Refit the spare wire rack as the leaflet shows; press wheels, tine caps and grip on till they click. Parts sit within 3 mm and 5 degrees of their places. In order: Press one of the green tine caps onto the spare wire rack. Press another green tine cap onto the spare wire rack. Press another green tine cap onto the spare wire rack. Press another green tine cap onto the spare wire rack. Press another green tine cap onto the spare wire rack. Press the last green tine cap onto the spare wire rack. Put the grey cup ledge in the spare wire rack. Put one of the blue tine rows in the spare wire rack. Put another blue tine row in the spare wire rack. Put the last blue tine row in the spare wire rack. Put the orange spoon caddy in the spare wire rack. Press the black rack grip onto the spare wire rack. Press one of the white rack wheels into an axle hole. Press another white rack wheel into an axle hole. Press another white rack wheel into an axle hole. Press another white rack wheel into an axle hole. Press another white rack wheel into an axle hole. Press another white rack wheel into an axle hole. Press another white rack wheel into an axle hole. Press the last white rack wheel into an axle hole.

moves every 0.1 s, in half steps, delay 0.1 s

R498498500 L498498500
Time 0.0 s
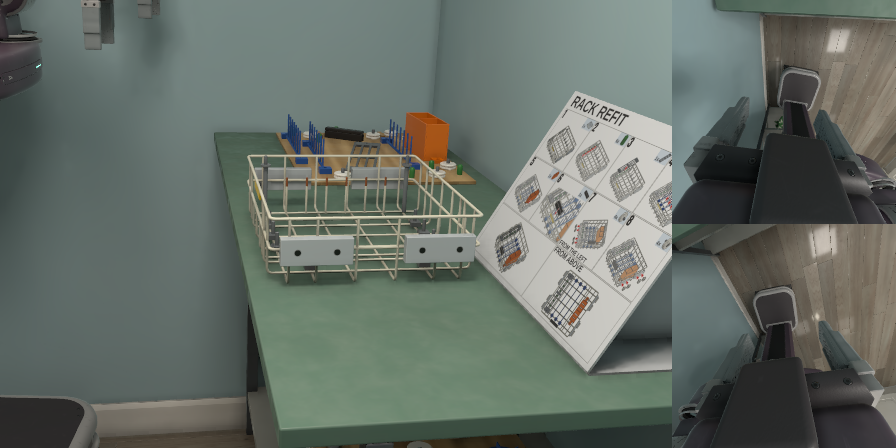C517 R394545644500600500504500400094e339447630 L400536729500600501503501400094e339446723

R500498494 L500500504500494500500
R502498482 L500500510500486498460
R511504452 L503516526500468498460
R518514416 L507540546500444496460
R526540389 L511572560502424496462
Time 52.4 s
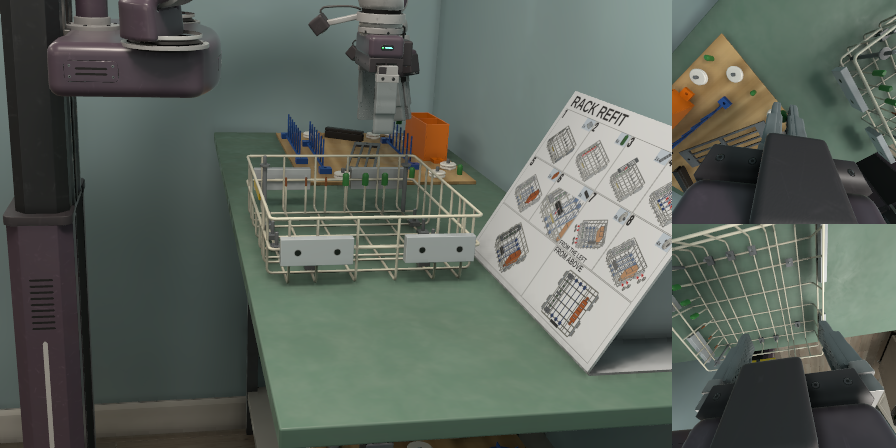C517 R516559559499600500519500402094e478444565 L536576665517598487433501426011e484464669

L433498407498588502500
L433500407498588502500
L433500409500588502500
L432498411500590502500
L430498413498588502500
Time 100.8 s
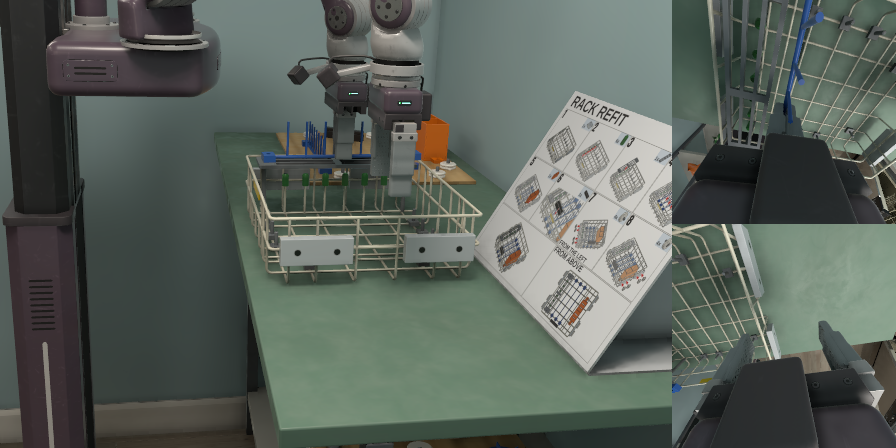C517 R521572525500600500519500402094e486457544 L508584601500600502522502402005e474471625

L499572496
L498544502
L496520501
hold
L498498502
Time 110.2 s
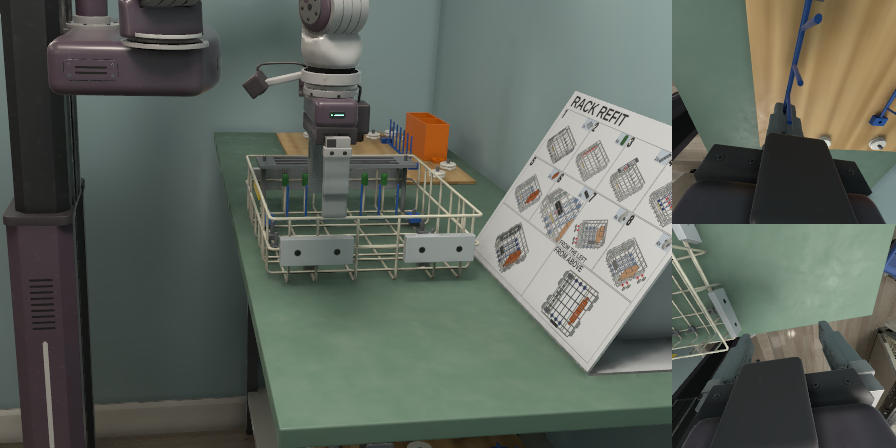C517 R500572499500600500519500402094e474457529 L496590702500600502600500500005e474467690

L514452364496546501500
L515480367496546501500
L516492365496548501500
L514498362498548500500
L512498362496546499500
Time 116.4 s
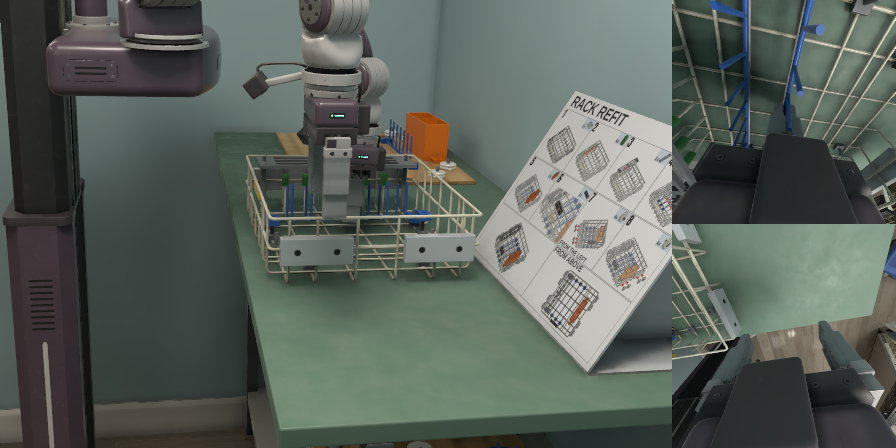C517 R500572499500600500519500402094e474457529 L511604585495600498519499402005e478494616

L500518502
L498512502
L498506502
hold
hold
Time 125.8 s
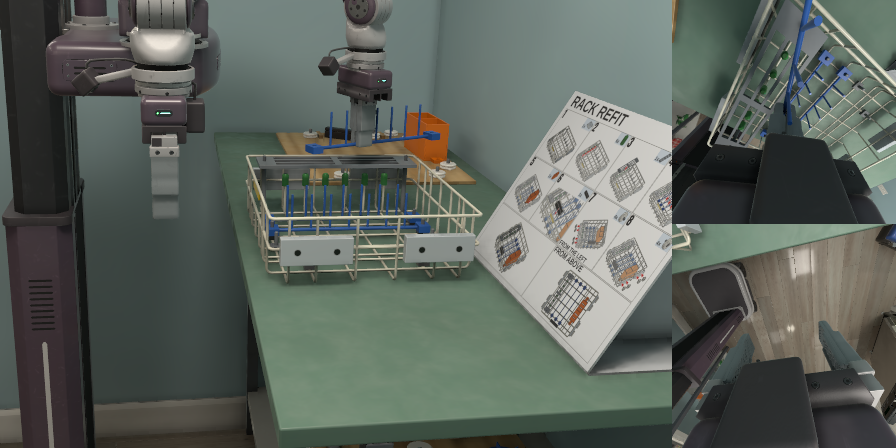C517 R453572493500600500519500402094e447452523 L515577607501600501552501415005e475468630

L464500368498538502500
L467508376498536500500
L475532402498528500500
L483560434498520500500
L492582466
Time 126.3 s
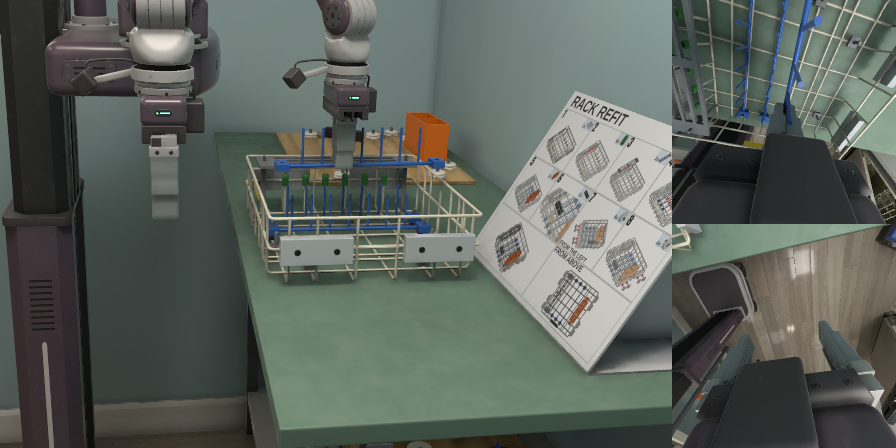C517 R453572492500600500519500402094e447452523 L507580574500600502523502403005e469479613

L496590489
L498572500
L498544502
L498520502
hold
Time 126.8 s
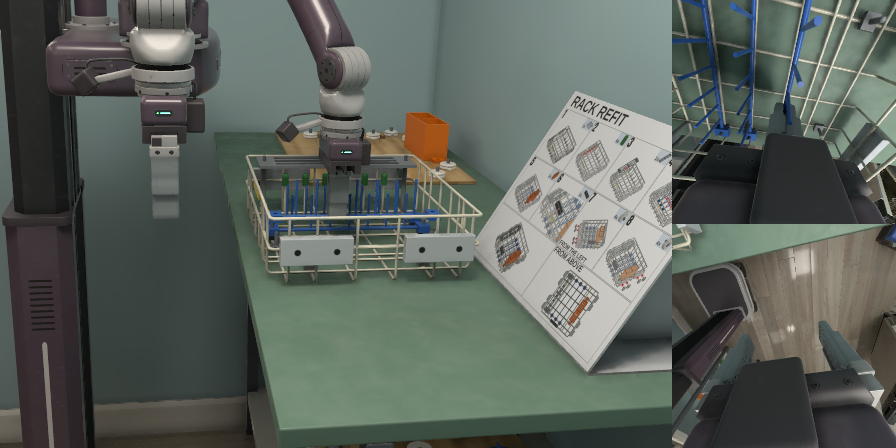C517 R453572493500600500519500402094e447452524 L506599570500600501519501402005e471494608

hold
L500498502
hold
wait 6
L502504502498502500500
L504510503
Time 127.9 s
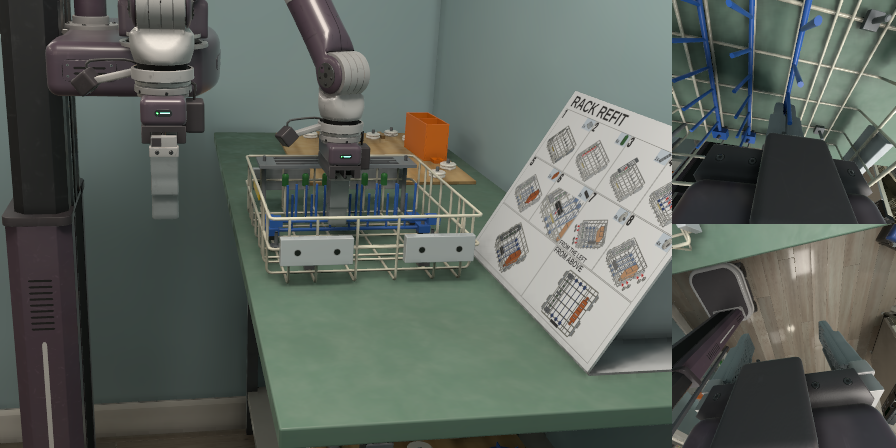C517 R453572493500600500519500402094e447452523 L506600570501600500519500402005e471495608

L502516502
L500518502500500498500
L500518502
L500518502
L498518502
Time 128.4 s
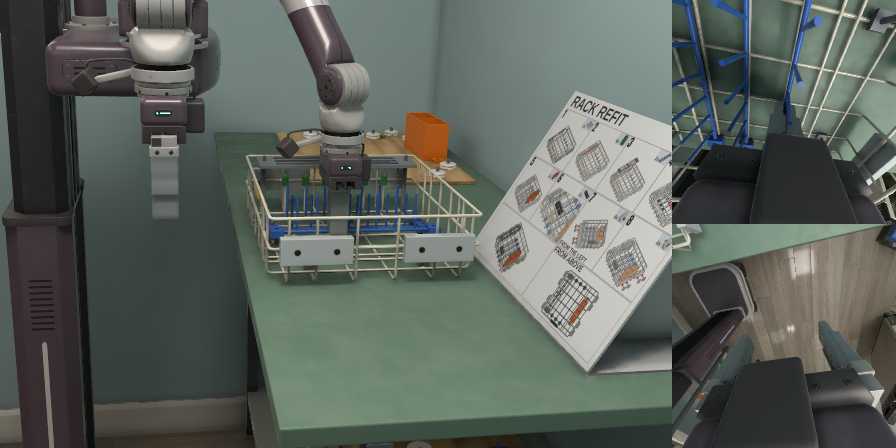C517 R453572493500600500519500402094e447452523 L506605570501600500518500402005e472499608

L498518502
L500510502
L500504502
hold
hold
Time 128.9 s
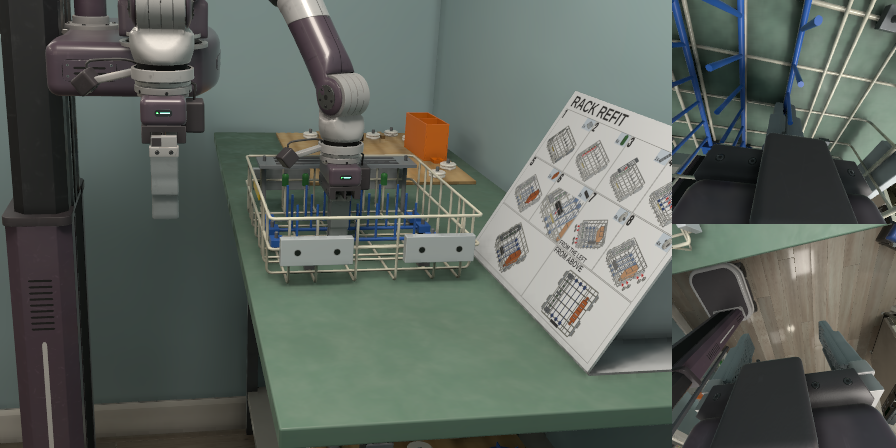C517 R453572493500600500519500402094e447452523 L506608570501600500518500402005e472503607

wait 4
L498500502500502500512
hold
hold
L500498502
hold
hold
hold
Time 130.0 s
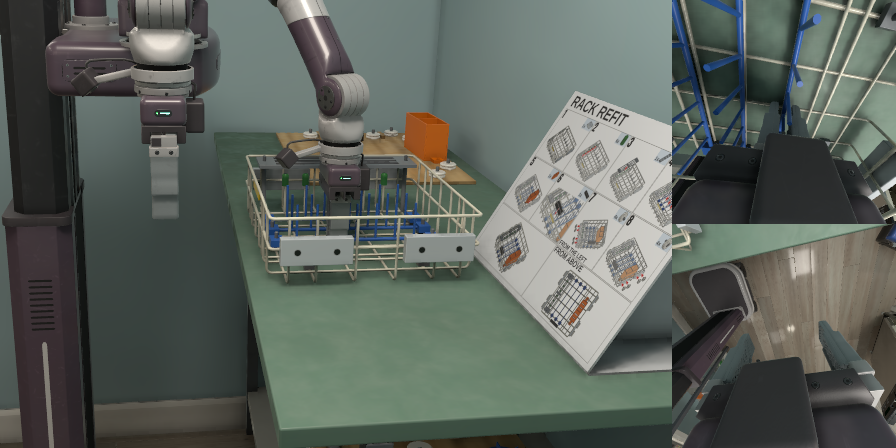C517 R453572493500600500519500402094e447452523 L506608570501600500517500402017e472503607

L500486502
L498468502
L498432502
L499400504
L503382509
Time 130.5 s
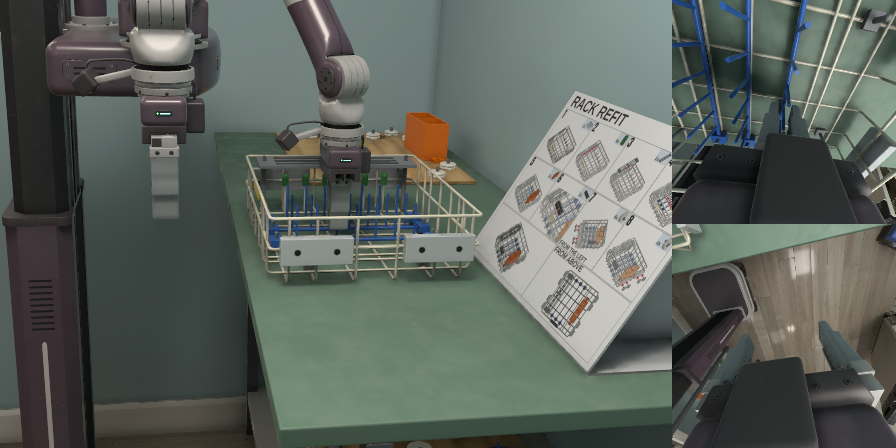C517 R453572493500600500519500402094e447452523 L506598570501600500517500402017e471496608

L504386523500504500500
L515414555502514502500
L527450590506522503540
L536480618506528501540
L540494631506532501540
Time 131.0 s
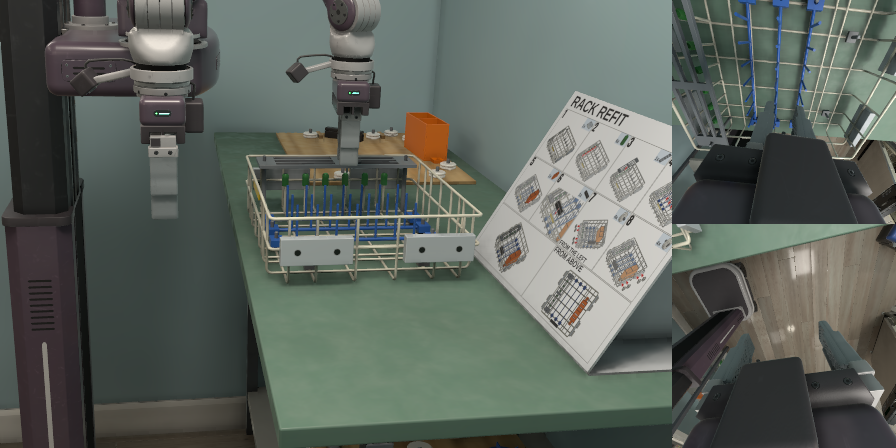C517 R453572493500600500519500402094e447452523 L510577583501600501506501400044e471475617

L539498637508534501516
L539498637508534499500
L541498635507534497500
L541498637507534497500
L539500637506534499500
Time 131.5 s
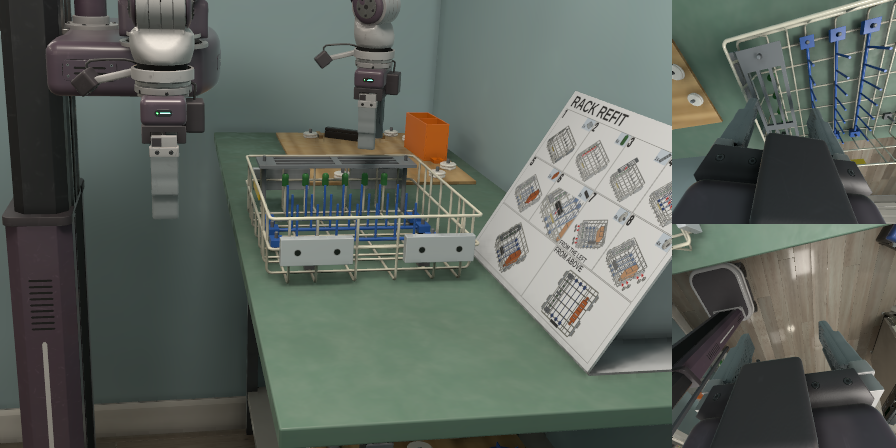C517 R453572493500600500519500402094e447452523 L521577618502600505475505403073e477468634

L539500635506534499500
L541500635509534497500
L543498635507534495500
L541498637507534495500
L541498637507532495500
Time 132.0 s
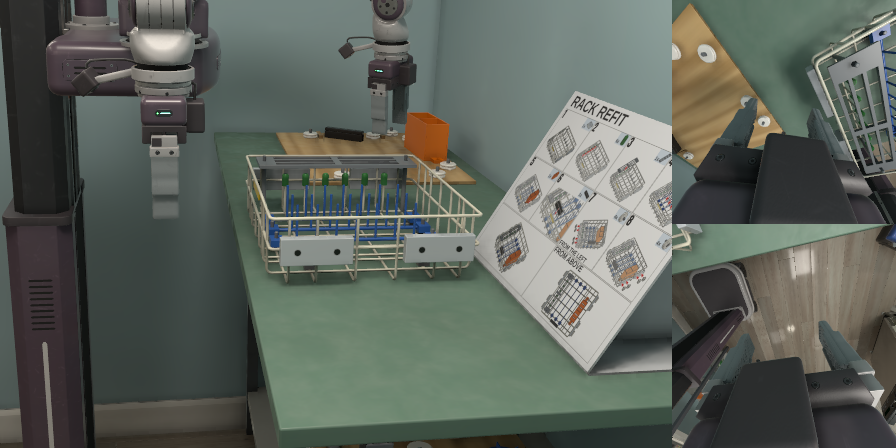C517 R453572493500600500519500402094e447452523 L531577653506600508447510416073e483467653

L541498635507532495500
L543498635507534497500
L541500635505534495500
L543500637505534495500
L543498635505534495500
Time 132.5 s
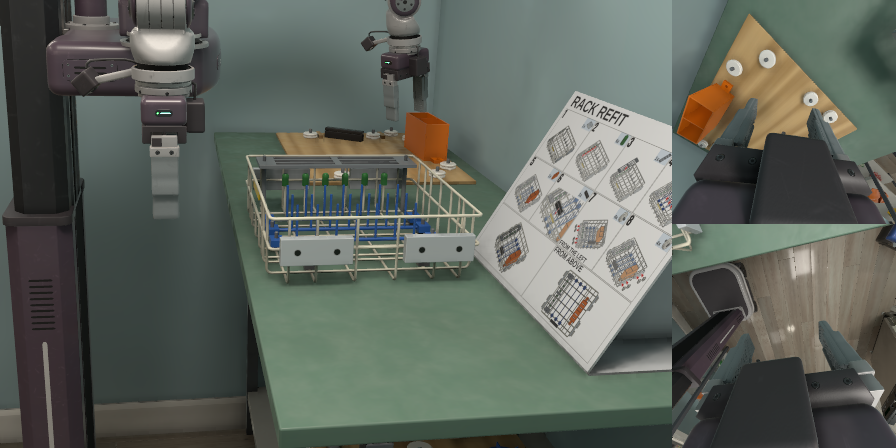C517 R453572493500600500519500402094e447452523 L542577688511599509425514436073e486470673

L541498635505534495500
L541498635505534493500
L541498635503534492500
L542500633503532492500
L539504627503530492500
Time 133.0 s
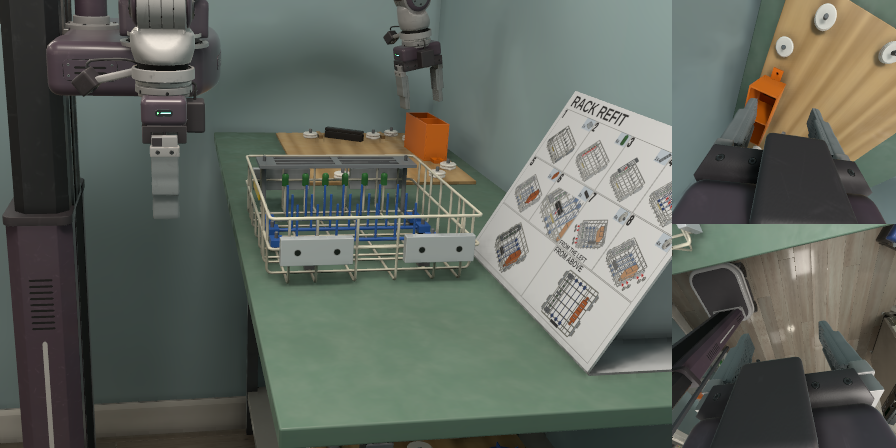C517 R453572493500600500519500402094e447452523 L553577723517598507409519462073e489482693

L529522599503524494500
L519542566503516494500
L510544534503508496500
L504530513
L500514502
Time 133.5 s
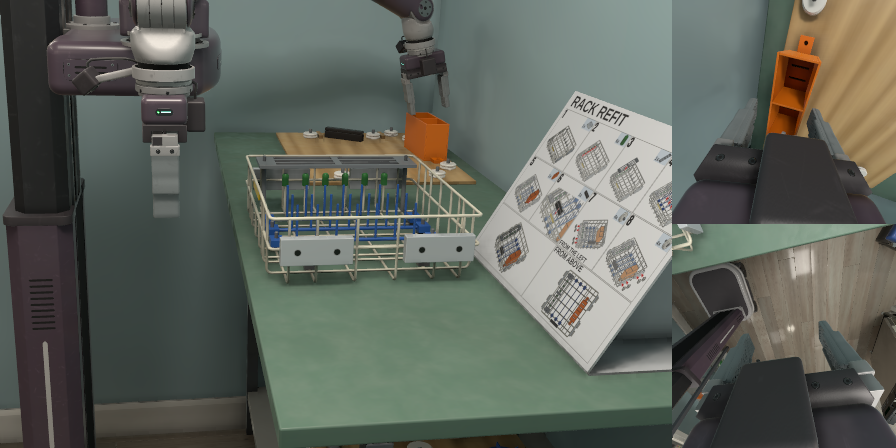C517 R453572493500600500519500402094e447452523 L558584741520598505405521477073e489507705

L498504502500500498500
hold
L498500502
hold
hold
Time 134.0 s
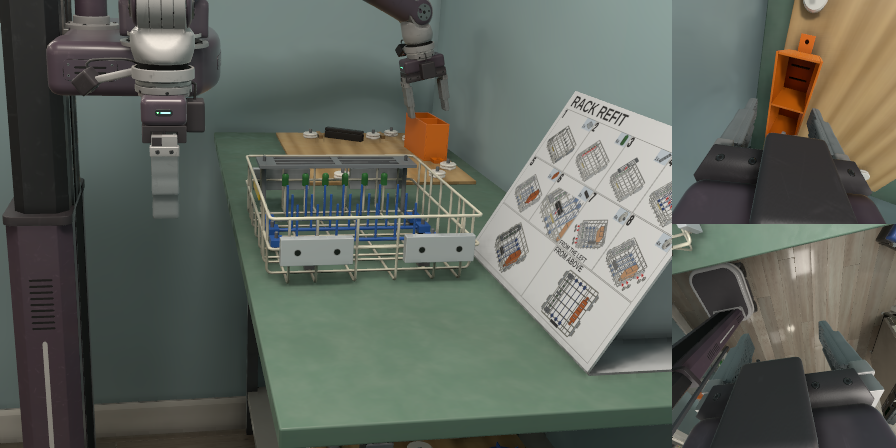C517 R453572493500600500519500402094e447452523 L558586741521598505405522477073e489509705

hold
hold
L498498500
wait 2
L496514499500500498500
L494530499
L494534499
L498528500
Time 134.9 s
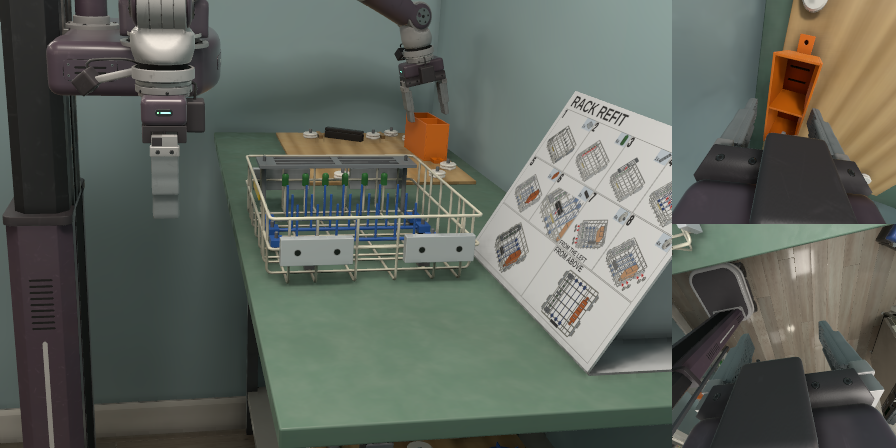C517 R453572493500600500519500402094e447452523 L558589741522597506405523477073e489511705

L498516500
hold
hold
hold
hold
L498498500500500500460
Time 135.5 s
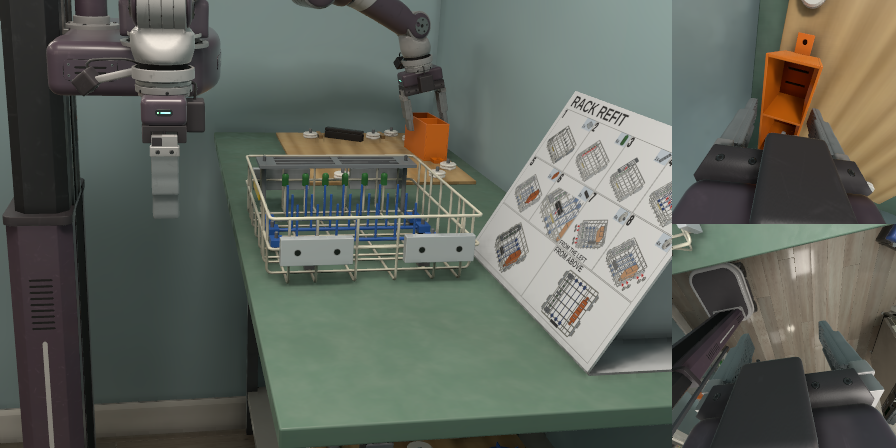C517 R453572493500600500519500402094e447452523 L558593741522597506405523477073e489515705

L498498502500500500460
L498498502500500500460
L498498500500500500490
L498498500500500498490
L498498500500500498490
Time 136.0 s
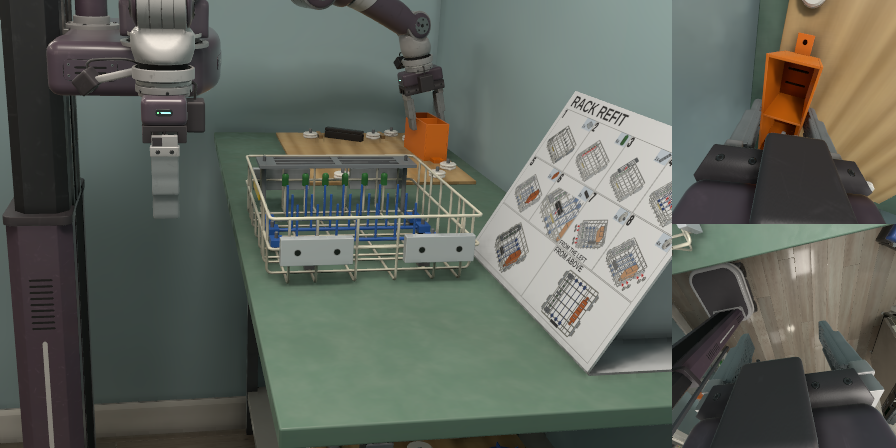C517 R453572493500600500519500402094e447452523 L558593741522597506405522477059e489515705

hold
hold
hold
hold
L495486491500502500500
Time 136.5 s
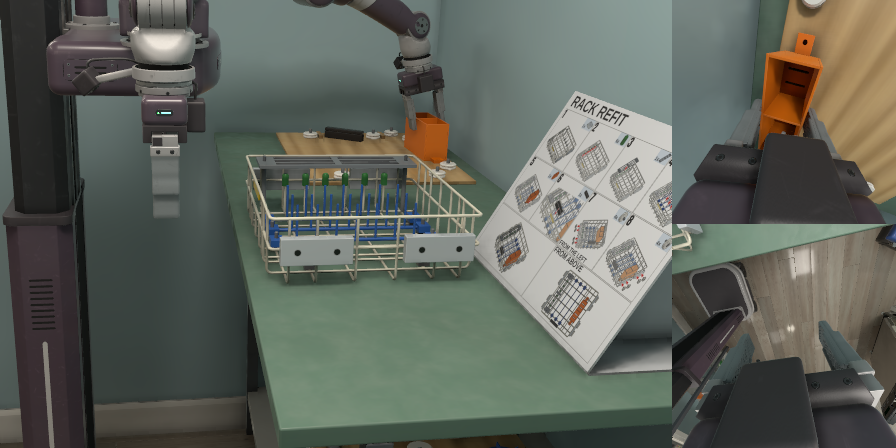C517 R453572493500600500519500402094e447452523 L558593741522597506405523477059e489514705

L492470474500506500500
L487436445502512500500
L478408415500520500500
L471386387500528502500
L468380372499532504500
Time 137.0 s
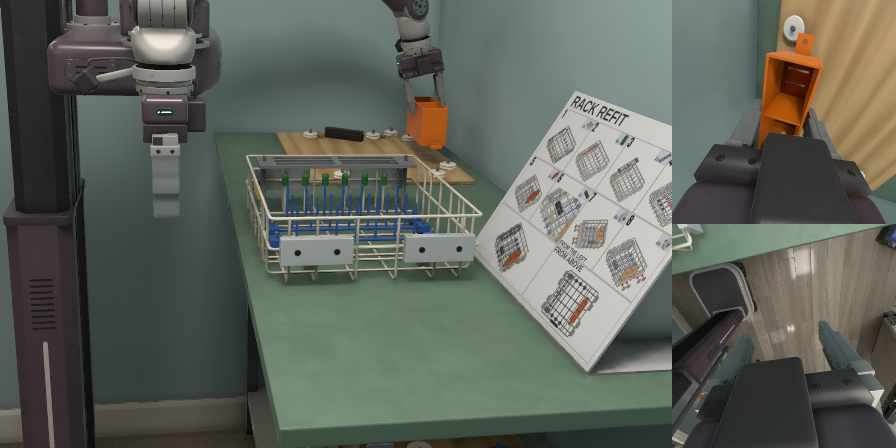C517 R453572493500600500519500402094e447452523 L556579728524597504404524488059e489492700

L467402364497534504500
L467436362498534502500
L469470365498534502500
L469488365498534502500
L469496365498534502500
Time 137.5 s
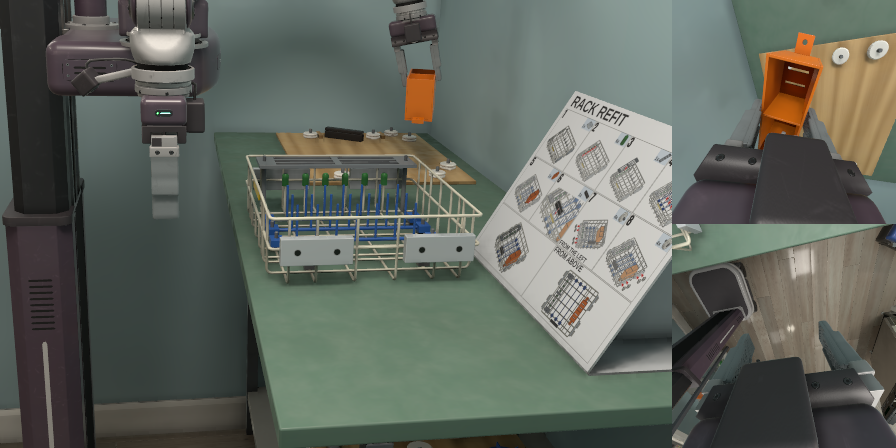C517 R453572493500600500519500402094e447452523 L548561692523597498404523518059e481464681

L467498364498534502500
L467498364500534502500
L467498364500534502500
L467498364498534502500
L467498364498534500500
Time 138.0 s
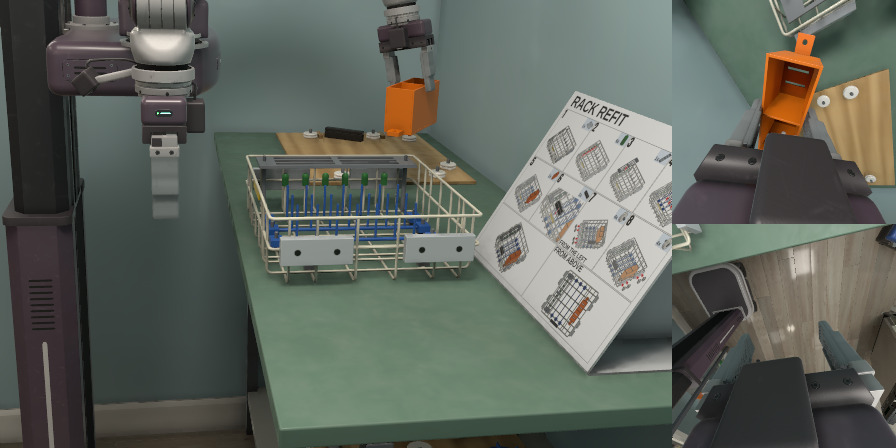C517 R453572493500600500519500402094e447452523 L540561656520598491414522546059e478458664

L467498366498534500500
L467496364498534502500
L469496363498534502500
L469498363498534500500
L469498365498534500500
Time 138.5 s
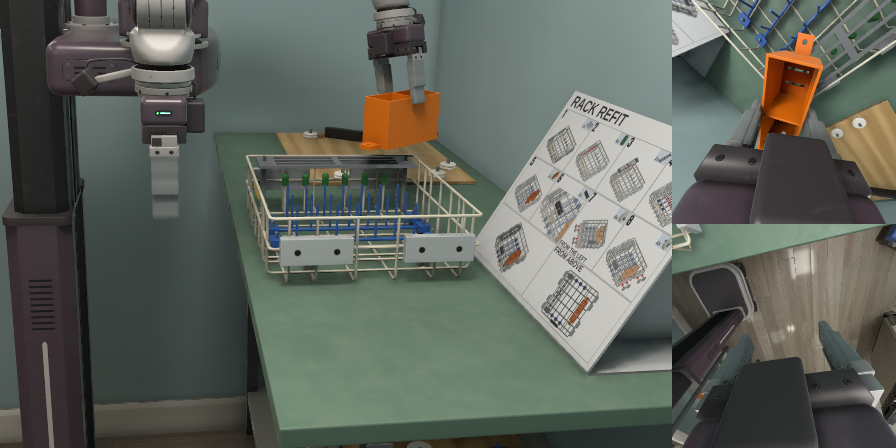C517 R453572493500600500519500402094e447452523 L533561620516598486431522569059e475458647

L467498364498534500500
L467498364498536500500
L467498364496536501500
L467502362496534501500
L467512364498534500500
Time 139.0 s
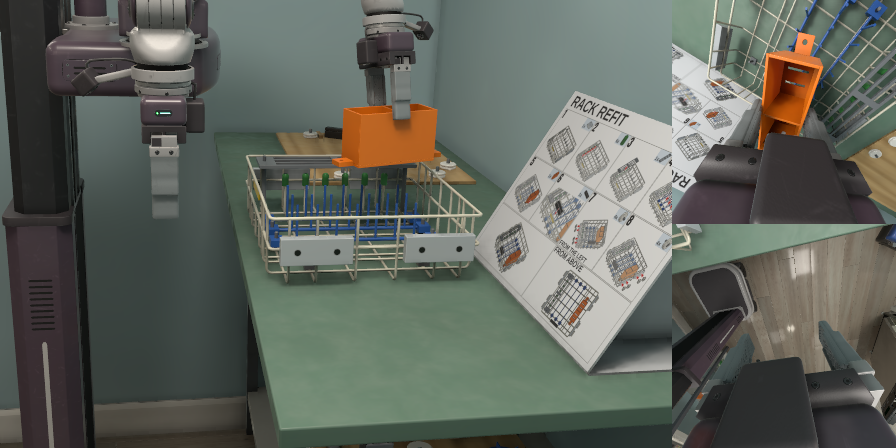C517 R453572493500600500519500402094e447452523 L525561584510598481456522587059e473464630

Re500502500 L469538367498534500500e502570421
L469568373498532500500
L475586400496524499500
L483588434496516499500
L490566466496510499500
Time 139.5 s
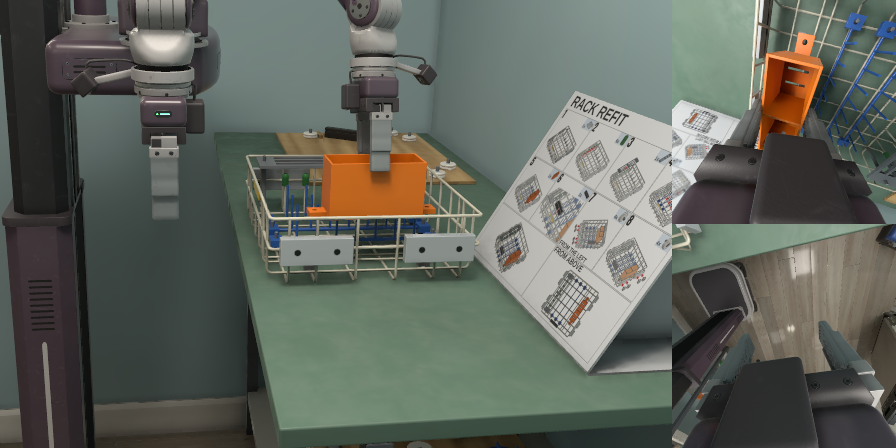C517 R453573492500600500519500402094e447452524 L518577553505598479480521596059e473484611

L494534489
L498510500
hold
hold
hold
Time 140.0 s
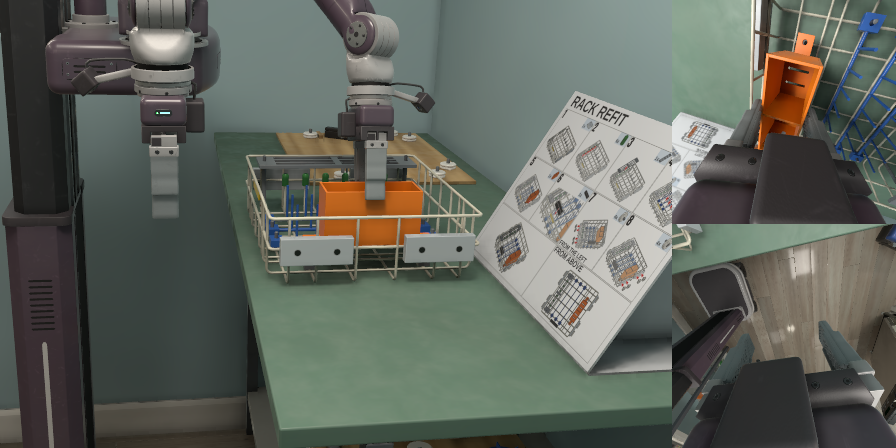C517 R453572493500600500519500402094e447452524 L517584551504597478483522596059e473494608

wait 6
L499498504
hold
hold
hold
Re499506506 L497502504
L499508504500498500500
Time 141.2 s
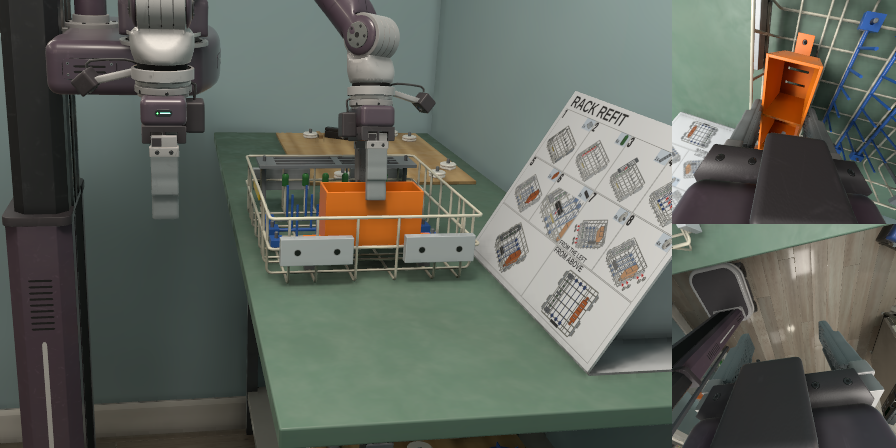C517 R453572493500600500519500402094e447452524 L518584551504597478483522596059e473494608

L499514504
L500516502
L497520504
L497522504
L500520502
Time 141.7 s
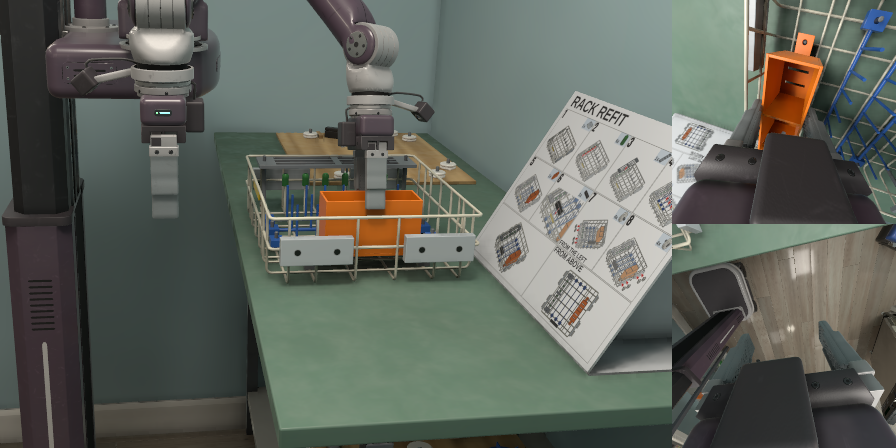C517 R453572493500600500519500402094e447453525 L518588551504597478482522596059e474498608

L500516502
L497508504
L497502504
hold
hold
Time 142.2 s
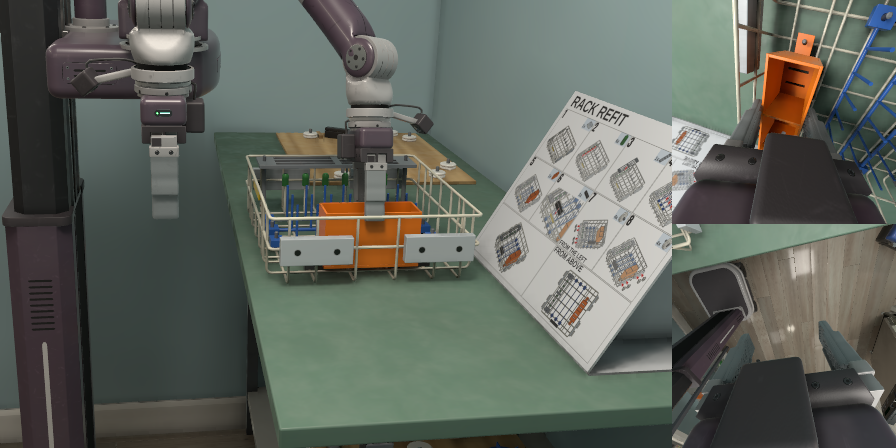C517 R453572493500600500519500402094e447453525 L518592551504597478482522596059e474501608

hold
hold
L498500502500500500510
hold
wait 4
L499480504
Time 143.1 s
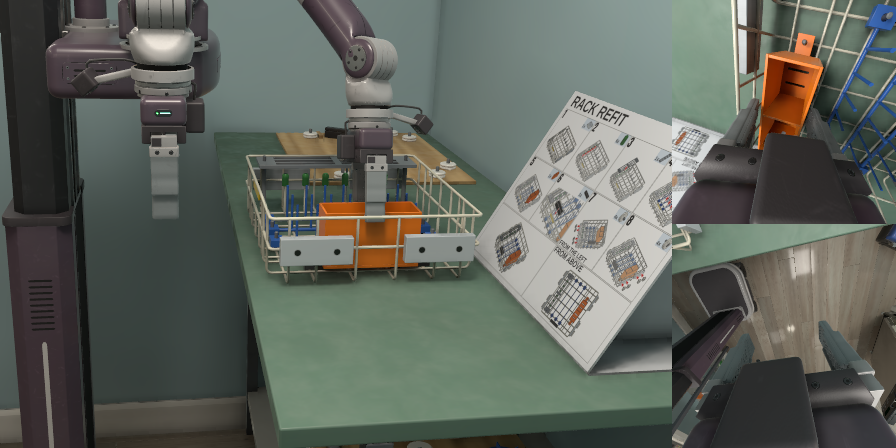C517 R453572493500600500519500402094e447453525 L518592551504597478482522596069e474501607

L499460506
L499436516502496500500
L498426536504488501461
L497444573506476501500
L497474609508466503500
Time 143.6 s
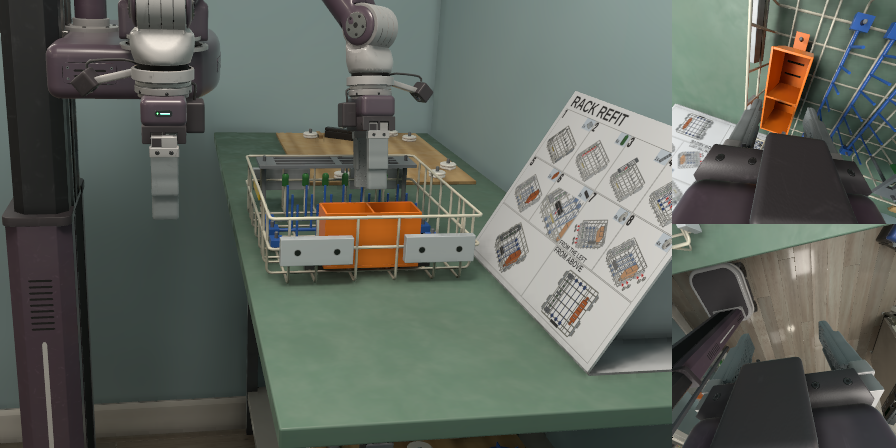C517 R453572493500600500519500402094e447453525 L518579556506598479476521595045e473489610

L497492633510458504500
L496498641511454506500
L495500643513454506500
L495500643513454506500
L495500645511454508500
